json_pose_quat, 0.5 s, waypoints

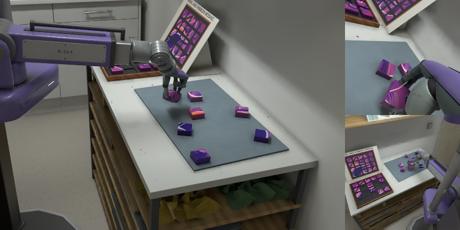R 534 341 84, 0 0 -100, 38 93 0, 44, tips 15 14 122, 24 73 123, 6 74 123, -8 29 64, -17 31 56. Base. Camera 893 -1068 827, -21 84 -50, 96 27 5
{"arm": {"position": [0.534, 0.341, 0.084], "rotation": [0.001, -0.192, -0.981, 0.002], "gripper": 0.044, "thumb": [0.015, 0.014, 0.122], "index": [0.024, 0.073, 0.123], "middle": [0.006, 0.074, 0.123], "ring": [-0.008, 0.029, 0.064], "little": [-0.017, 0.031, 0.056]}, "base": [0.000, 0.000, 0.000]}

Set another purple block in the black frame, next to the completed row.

{"arm": {"position": [0.415, 0.511, 0.086], "rotation": [-0.001, -0.320, -0.947, -0.003], "gripper": 0.030, "thumb": [0.017, 0.039, 0.117], "index": [0.022, 0.056, 0.120], "middle": [0.006, 0.064, 0.120], "ring": [-0.008, 0.029, 0.063], "little": [-0.017, 0.031, 0.057]}}
